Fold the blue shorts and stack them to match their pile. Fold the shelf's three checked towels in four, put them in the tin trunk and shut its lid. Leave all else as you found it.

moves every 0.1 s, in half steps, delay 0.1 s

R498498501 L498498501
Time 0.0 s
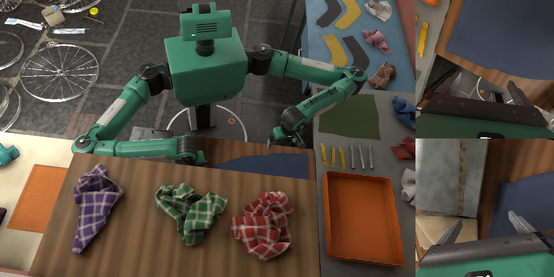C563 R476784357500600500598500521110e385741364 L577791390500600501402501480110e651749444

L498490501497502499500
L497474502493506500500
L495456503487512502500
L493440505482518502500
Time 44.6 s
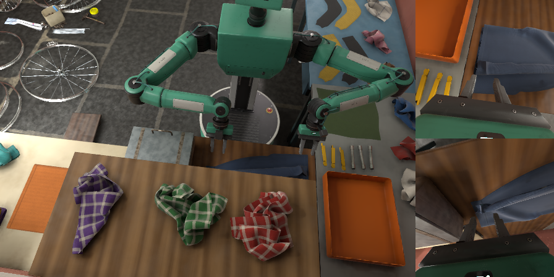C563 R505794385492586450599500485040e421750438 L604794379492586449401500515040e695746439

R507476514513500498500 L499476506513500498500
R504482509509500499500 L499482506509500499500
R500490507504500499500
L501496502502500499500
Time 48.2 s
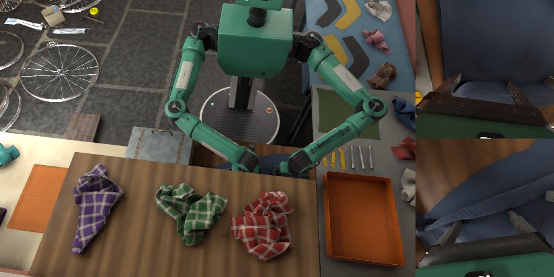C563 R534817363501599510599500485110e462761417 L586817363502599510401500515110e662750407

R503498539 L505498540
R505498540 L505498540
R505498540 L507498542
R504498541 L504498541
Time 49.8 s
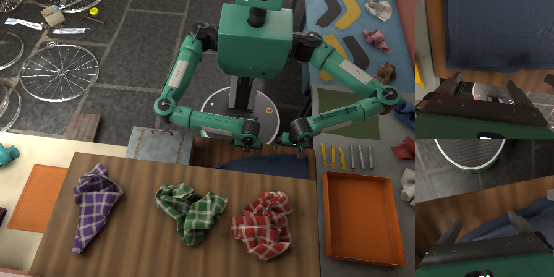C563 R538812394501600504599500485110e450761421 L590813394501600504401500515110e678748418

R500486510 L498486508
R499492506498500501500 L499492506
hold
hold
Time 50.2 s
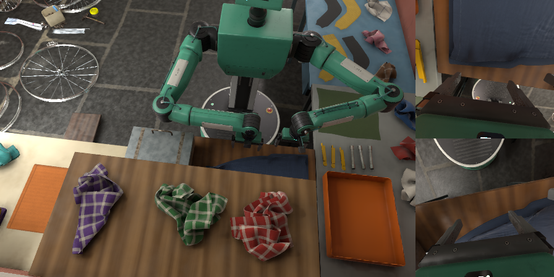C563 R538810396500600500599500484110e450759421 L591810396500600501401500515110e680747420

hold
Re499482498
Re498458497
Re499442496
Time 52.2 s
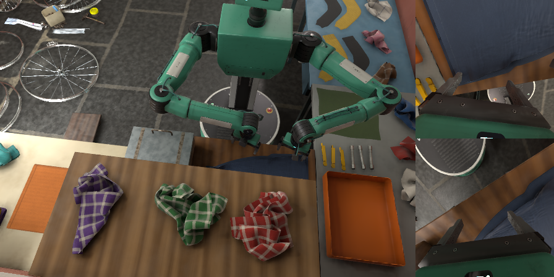C563 R536808396500600500585500448101e448741421 L590807384500600501415499553102e676746417

R491494504500534500500 L495488465500536500500
R491494504500534500500 L496488466500534500500
R492494503500534500496 L496490466499534498496
R492494503499532498500 L495488465497536499500
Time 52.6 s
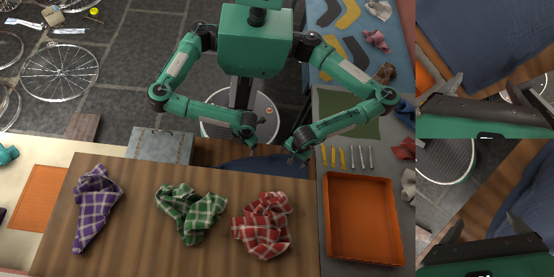C563 R535807396500600500569500428097e447740421 L589805376500600501432499574098e674745415

R491494501499532498500 L495488465498536501500
R491494501500534500500 L496488466500534500500
R492494503500534500497 L496490466499534498496
R494494502500534500500 L492492467497536499500
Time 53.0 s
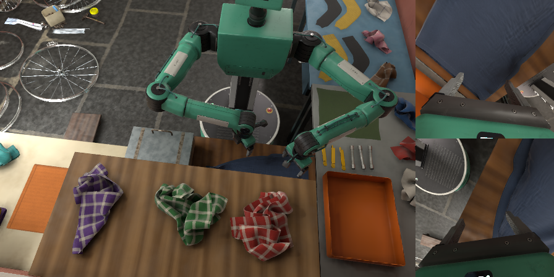C563 R533806396500600500549500413094e445740422 L588803368500600501454499589094e670745412

R496496501500534500500 L487494467498536501500e473494482
R499496498497534499500 L485496467500534500500
R501498497496532498496 L483498468499534498496
R503498498496532498500 L483500471499536498500
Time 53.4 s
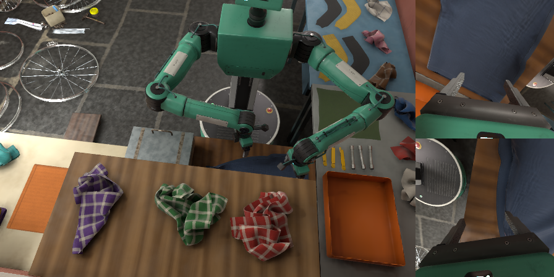C563 R533806396500600499526499403090e445739422 L586802360500600500479500598090e666744409

R505498497497534499500 L481500469498536501500
R505498497497534499500 L481498469498534501500
R505498497497534499497e508492497 L481498469500534500497
R503498498496534498500 L481500469499536498500
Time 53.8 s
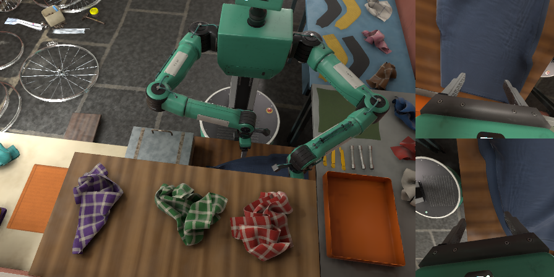C563 R534806394500600497501497400087e446739422 L582803353500600500506500600087e660744405

R503498498496534498500 L481500469497536499500
R503500498499534498500 L483498471498534501500
R505498497499532498496 L483498471500534500496e464500483
R505498497496532498500 L481500469500536500500e462498483
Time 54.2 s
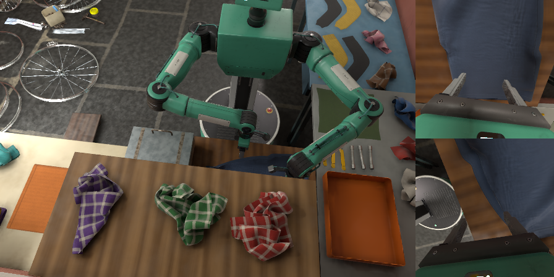C563 R535806393500600495475495403083e447738422 L578803346500600500531500595083e653745402

R505498497496534498500 L481498469497536499500e462500483
R503500498497534499500 L481500469497534499500e464504486
R505498497497534499496 L481500469498536501497e460506484
R505498497497534499500 L481500469500536500500e458504485
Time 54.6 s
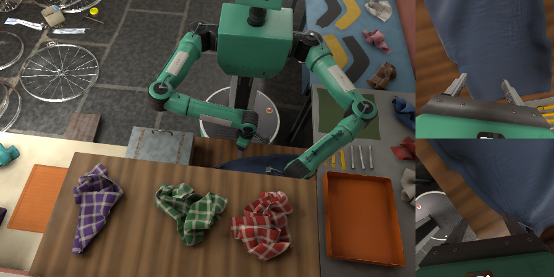C563 R536806392499600493452493413079e448737421 L574804339500600500555500583080e646745399

R505498497496534498500 L481498472500536500500
R511502495496532498500 L473504482497534499500
R518506490497532495500 L466508489497534499500
R521508485497532495500 L464508490498536501500
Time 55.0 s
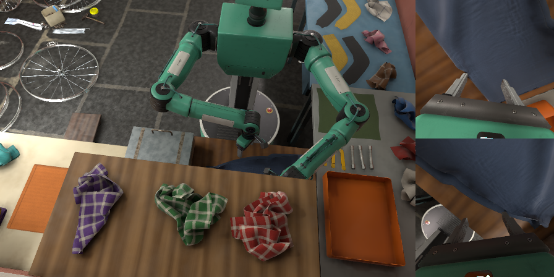C563 R538806391499600491432492428080e450737420 L569804334500600500575500566080e639745397

R520508486497534495496 L466508492500536500496
R521506488497534495500 L466508492500534500500
R521506488497534495500 L464508493498534501496
R521506485497532495500 L464508493498536501500
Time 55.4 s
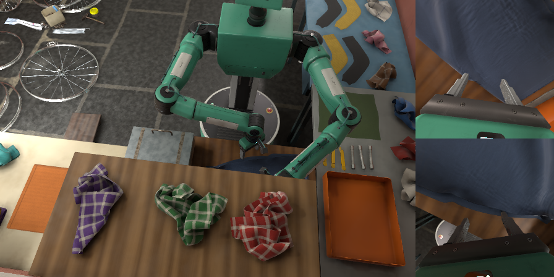C563 R543808387500599489415494447076e454739418 L562807331500600501590500544075e631747395

R521506485495532493497 L464508493499536498500
R521508488495534493500e509508496 L464508490499536498500e451502492
R521508488497534495500e523510494 L463508491498534501497e451504495
R520506486495532496500e526512492 L466508492498534501500e456506496
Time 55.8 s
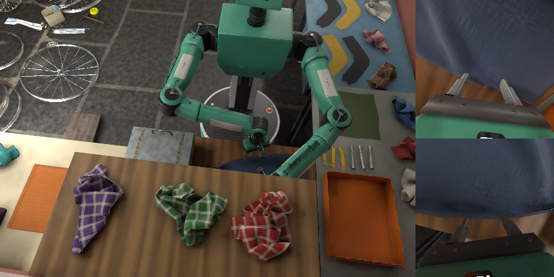C563 R547811384501599486405497470073e458741417 L554809329500600500598500518072e622748394

R521506488497532495500 L468508493500534500500
R518506488497530495500 L468506493499532498500
R515504490498526497497 L471506496497528499500
R512502492498520497500 L479504497498520501500
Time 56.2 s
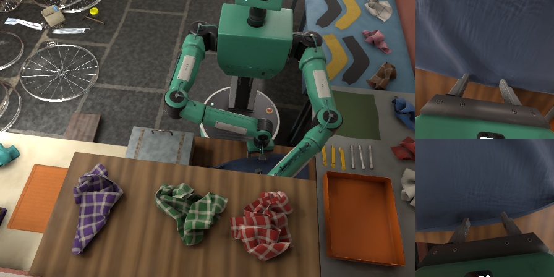C563 R551812381500599484400499493071e463743416 L547811327500600500600500493072e613749393

R509502496499512498500 L487502499500514500500
R504500499499506498500 L493500500
hold
hold
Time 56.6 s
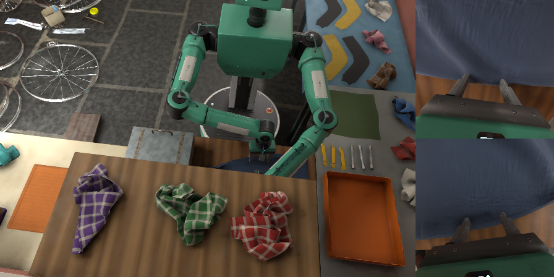C563 R553813380500599483400500502070e466744415 L544812326500600500599500485072e609750393

hold
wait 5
R501504502 L501504502
R501508502 L501510502
R498510501 L501514502
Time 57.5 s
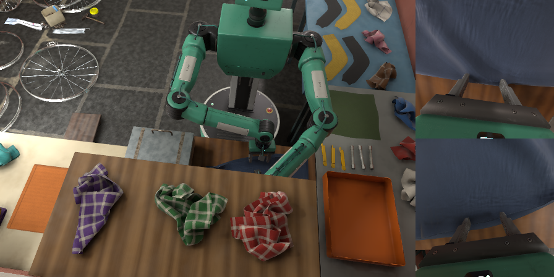C563 R553813380500598483400500501070e465744415 L544812326500600500599500485072e609750393

R498510501 L498512501500500500497
R498510501 L498512501
R500510500 L499512503
L501508502
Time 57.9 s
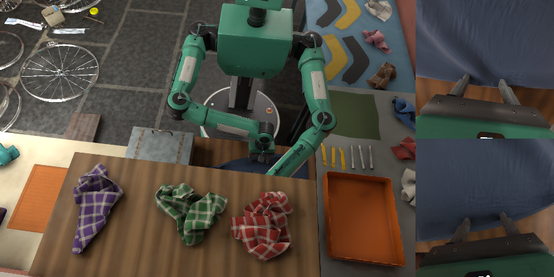C563 R553816380500599483400500501070e466745415 L544815326500600500599500485069e608752393

hold
hold
R499498503
hold
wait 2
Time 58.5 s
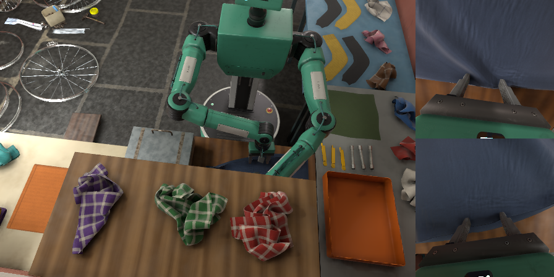C563 R553816379500599483400500501070e466746415 L544817326500600500599500485069e608753393

R500502500 L501502502
R500504500 L501504502
R500506500 L499506503
R498506501 L499506503
R498506501 L499506503
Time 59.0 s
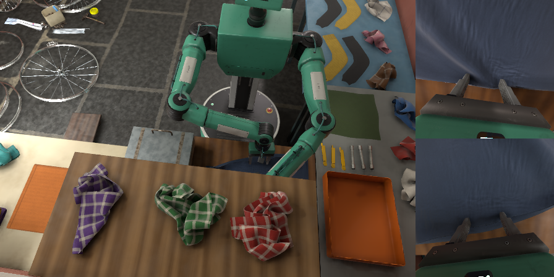C563 R553817379500599483400500501070e466746415 L544818326500600500599500485069e608753393

R500506500 L499506503
R500506500 L499506503
R500506500 L501506502
R498506501 L501506502
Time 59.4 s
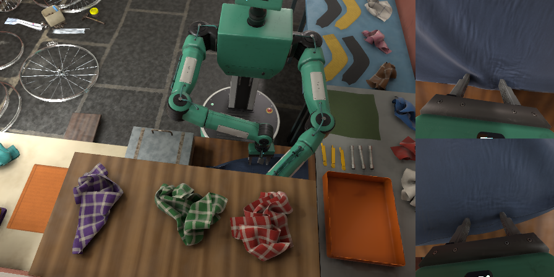C563 R553819379500598483400500501070e466747415 L544819326500600500599500485069e608754393

R498506501500500500490 L499506503500500500490
R500506500
L499508503
R499506503500500500497 L499508503501500502497
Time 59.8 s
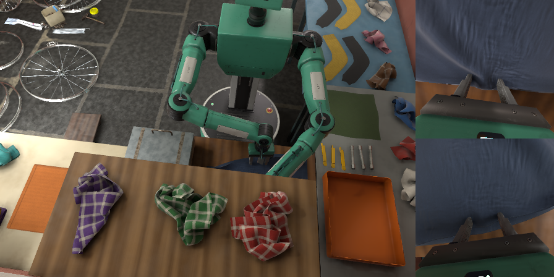C563 R553819379500598483400500501060e466747415 L544819326500600500599500485059e608754393

hold
L499506503
R498508501500500500490 L499506503500500500490
hold
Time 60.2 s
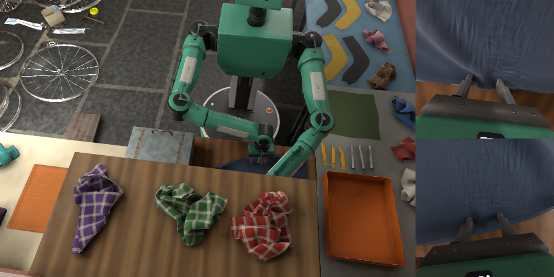C563 R553819379500598482400501501057e466747415 L544819326500600500599500485056e608754393

R499506503501500502497 L499508503
hold
R499506503500500500490 L499506503501500502490
R498506501 L499506503501500502490
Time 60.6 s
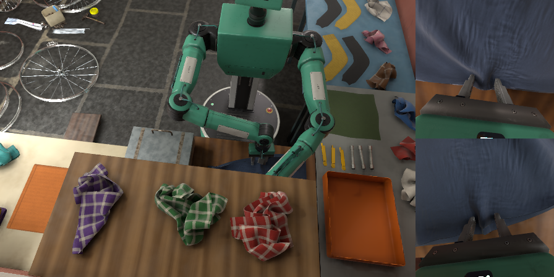C563 R553819379500598483400500501045e466747415 L545819326501600499599499485047e608754393

L499508503501500502497
R498508501
R498508501501500502490 L498506504501502502490
R498506501501500502490
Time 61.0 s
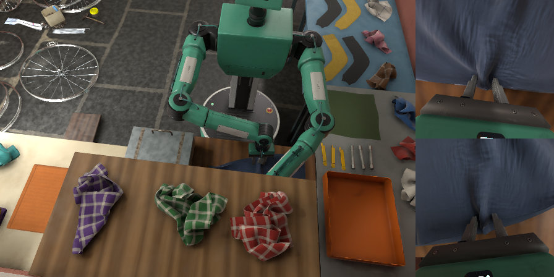C563 R553819379500598482400501501035e466747415 L545819326500600500599500485035e608755393

R499506503500500500497 L499508503500500500497
hold
R498508501
hold
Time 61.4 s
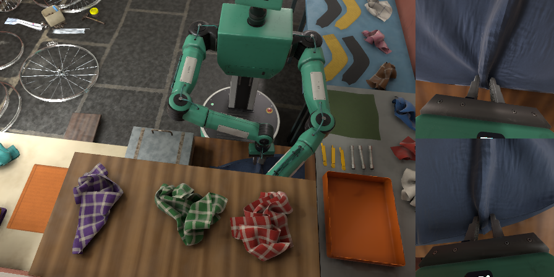C563 R553819379500598482400500501026e466747415 L545819326500600499599500485023e608755393

hold
R498506501
R499506503500500500490 L499508503501500502490
R499508503500500500490 L499508503501500502490
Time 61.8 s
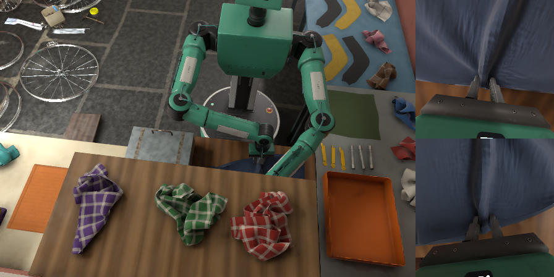C563 R553819379500598482400500501024e466747415 L545819326500600499599500485023e608755393

R499508503500500500497
L499508503502500499497
R499506503501500502493 L499508503502500499492
R499506503501500502493 L499508503500500500492
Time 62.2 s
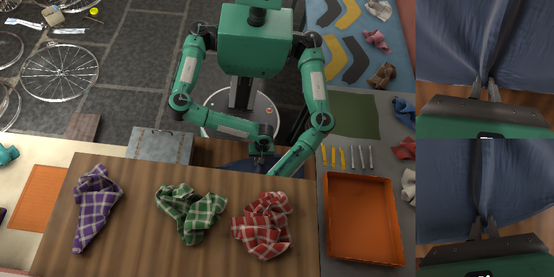C563 R553819379500598482400500501014e466747415 L545819326500600500599500485015e608755393

R499508503500500500495
R499508503502500499495
L498506501
hold
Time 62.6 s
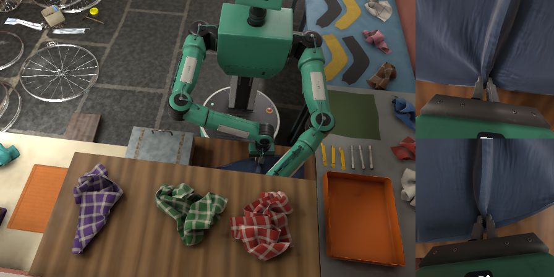C563 R553819379500598482400500501008e466747415 L545819326500600499599500485008e608755393

R497508502500500500500 L499508503
hold
hold
hold
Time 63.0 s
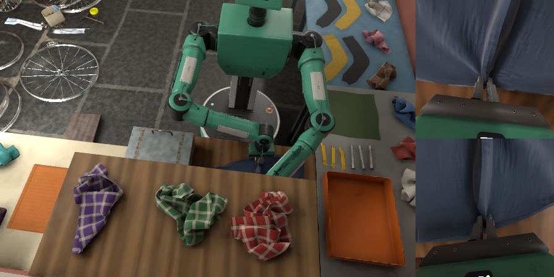C563 R553819379500598482400500501008e466747415 L545819326500600499599500485008e608755393

R498506504
R498508504
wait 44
R498494504501506502500 L499492503501500502500
R497480507501512502500 L499476506
R498460511503518501500 L501456509
R500444517502520499500 L501438516500500500500
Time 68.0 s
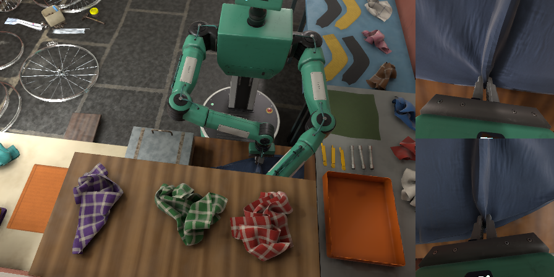C563 R553817379499598482400500506007e466746415 L544818326500600500599500485008e609754393

R503440529500514500500 L503434529
R505444540 L505442540
R506446544 L508446543e533472499
R506446544e497484502 L508446543e530470501
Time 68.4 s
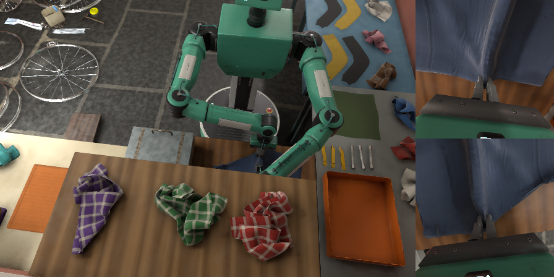C563 R553805384497599483401500515007e466740415 L545805331500600500599500485008e615748393

R505444543e498470504 L505444543
R506448544 L506446544
R505444543501498502500 L508444543501498502500
R503446544501496502500 L509446542502496503500
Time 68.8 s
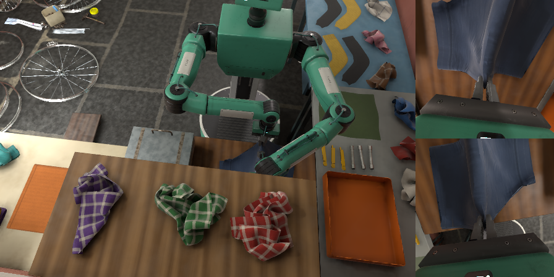C563 R555794393497598483401500515007e465733416 L547794340500600500599500485008e623741394

R502446545501494502500 L511446541502494503500
R500448543501494504500 L510448544501494502500
R500446543 L510446544501496502500
R500446543501494502500 L512444543501494502500e526472509
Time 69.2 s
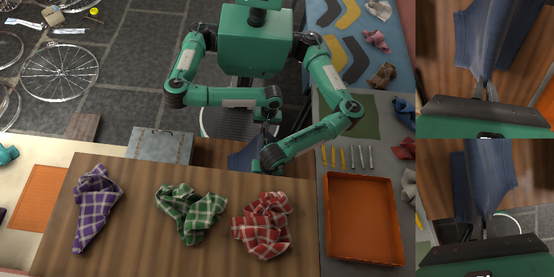C563 R555783402496598483401498512007e466726417 L549783349498600501599502489008e630737395

R494446538501490504500 L513444537501490504500
R489442530500484507500 L516442530500484507500
R482442524501478509500 L523442523501478509500
R479442515501474509500 L527442518501474509500
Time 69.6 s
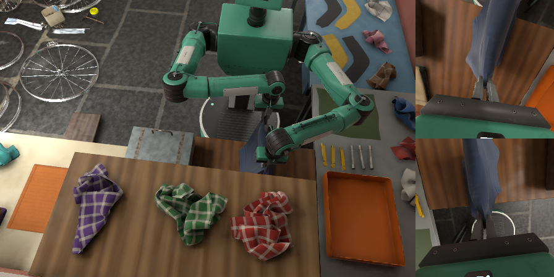C563 R554771409494598483400494504007e466719419 L552771356494600500600506496008e637732397

R478448510500474510500 L525446515500476510500
R480454509498478508500 L520454511498478508500
R484464508500484507500e489474512 L516462509499484506500
R487474506501488504500e492472513 L510474508501488504500
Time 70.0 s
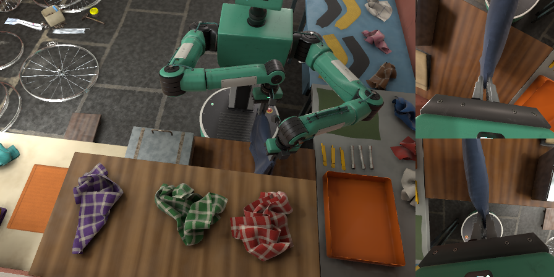C563 R550760412491598481402488486007e464713421 L558760359487599498598513514008e645729400

R493486505499494503500e496484508 L505486504
Re497496502 L501494502
hold
R498498501
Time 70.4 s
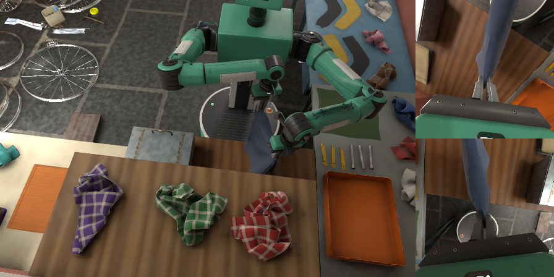C563 R549757412489598481403486481007e463708423 L559757360486599498597515519008e647728401

hold
hold
L498498504
hold
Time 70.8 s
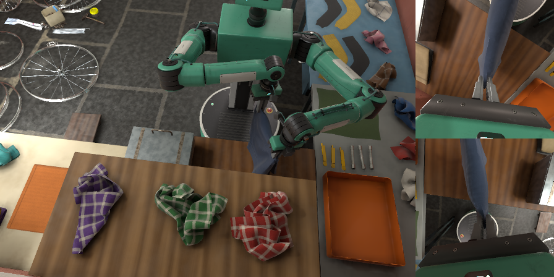C563 R549757412489598481403486481007e463708423 L559757360486599498597514519008e647728401

L497498502
hold
hold
hold
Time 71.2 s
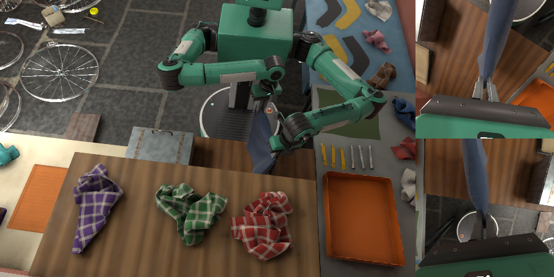C563 R549757412489598481403486481007e463708423 L559757360486599498597514519008e646728401

L499496503
hold
hold
hold
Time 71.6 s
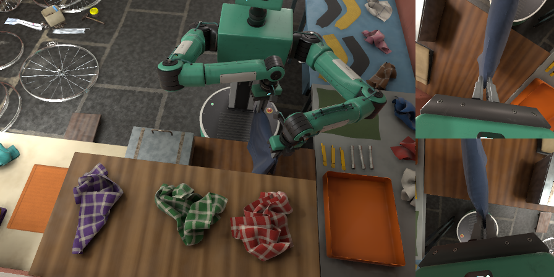C563 R549757412489598481403486481007e463708423 L559757360486599498597514519008e646728401

hold
hold
hold
hold
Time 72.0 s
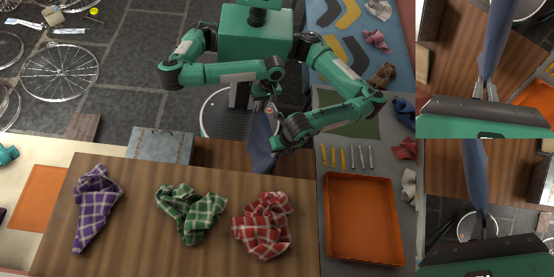C563 R549757412489598481403486481007e463708423 L559757360486599498597514519008e646728401

hold
hold
R491496494499494503500 L500496500498494501500
R483496485497486507500 L503496498496486505500e514496507
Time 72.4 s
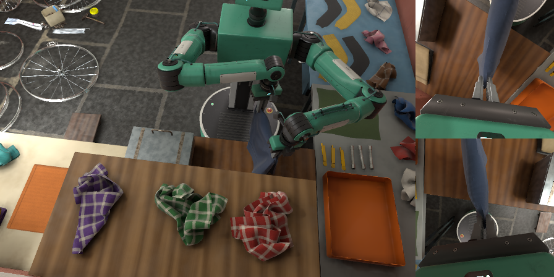C563 R549757412489598481403486481007e463708423 L559757360486599498597514519008e646728401

R474496476492478510500e483486511 L507496493493478512500
R467496469492474513500e479470519 L512494492493474514500
R464494464490472514500e478478517 L512494492493472514500
R465494463491470516500e478494510 L510494490493472514500
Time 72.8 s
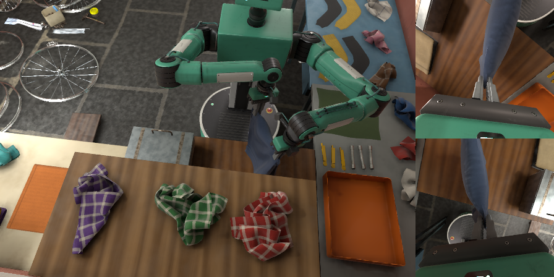C563 R544757407486596475408478468007e460705426 L561757358479598492592522532008e652728403

R464494462491470516500e477500509 L511496488491470516500
R465494463492472513500 L511494488491470516500
R465494466490472514500 L510494490492472513500
R464494464491470516500 L510494490492472513500
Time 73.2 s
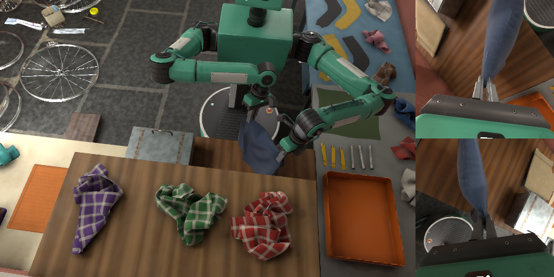C563 R536756398482592466420466451007e455704428 L563756355472594481580534549008e658730406

R465494463491470516500 L510494490491470516500
R465496463490472514500 L512494489491470516500
R466496458487474513500 L504496488487474513500
R466496450483476511500 L495496486485476513500
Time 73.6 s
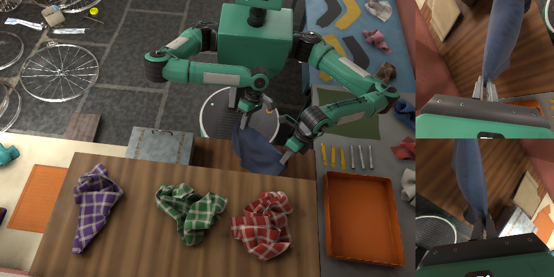C563 R529755390480588456436455438007e449705430 L566756352467589468564545562008e664732409

R466498446481476511500 L489498483482478512500
R467498445481476511500 L489498483482478512500
R467498445481476511500 L490498485482478512500
R467498445478476510500e461532507 L492496484482478512500
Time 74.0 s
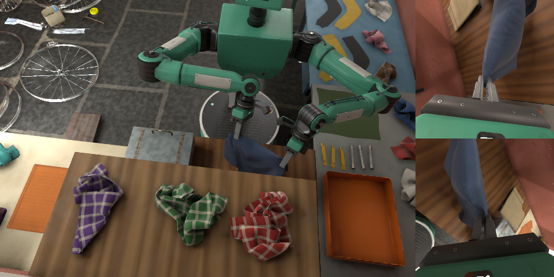C563 R522755379482580443452442434007e443707433 L564756348466581452548558566008e666733410

R467496445478476510500e462532509 L490496485481478511500
R468498447481476511500e465524512 L489496483481478511500
R468496447481476511500e466520514 L490498485480478514500
R470496445480476509500e464522515 L492496484480476514500
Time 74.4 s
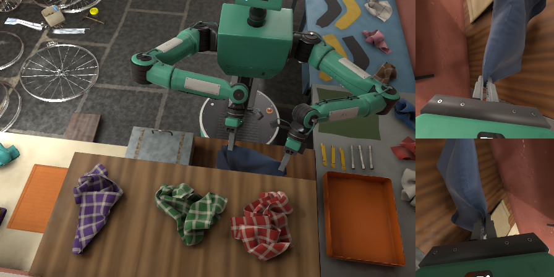C563 R515756366488569429469429436007e435712435 L562755345469571437532571563008e665735410

R470496445480476509500 L490498485481478511500
R470498445480478509500 L489498483481480511500
R473498446478482507500 L484498477481482508500
R474498445479486505500 L483498471481484504500
